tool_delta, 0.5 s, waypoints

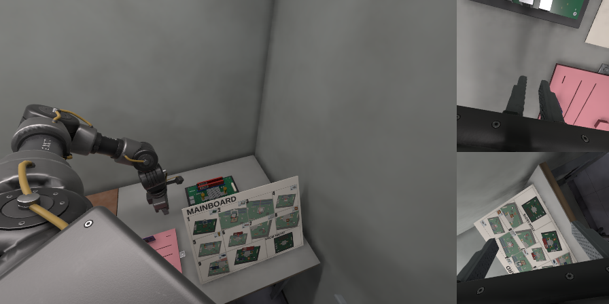R 262 645 73, -6 51 86, -16 84 -51, 110. L -255 728 431, 0 100 0, 32 0 -95, 20. Base. Head 34 43. Camera 1625, 0 69 73, 100 0 0

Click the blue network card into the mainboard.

R501500500 L401570514500500500500 B500500500
